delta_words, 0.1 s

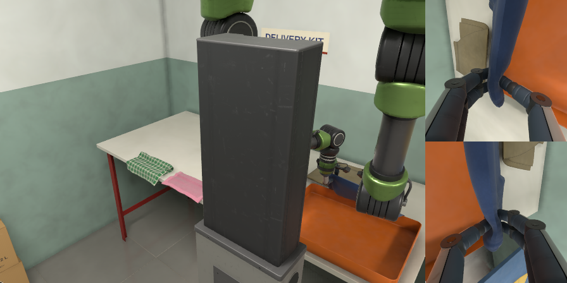R 632 736 1039, 40 79 46, 52 -61 59, 3, tips 0 -12 145, 12 8 147, -12 10 148. L 483 735 1170, 40 79 46, -52 61 -59, 3, tips 0 10 144, 12 -10 148, -12 -9 147. Base. Camera 1704, -1 43 90, 100 2 0

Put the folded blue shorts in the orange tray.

R left 12 down 22 near 14 tipnear 2 tipleft 2 close 3t500526486i500477488m500476488 L left 12 down 22 near 13 tipnear 2 tipleft 1 close 3t500476487i500524488m500522489 B500500500
